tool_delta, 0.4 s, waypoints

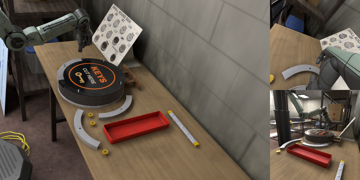R -192 802 1429, 5 99 -13, 8 12 99, 27, tips 22 25 129, 22 88 130, 8 52 89, -13 48 79. Base. Camera 908, 9 59 80, 99 -16 0

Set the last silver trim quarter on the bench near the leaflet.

R517451498492496556500t500500500i500500500m500500500r500501499 B500500500
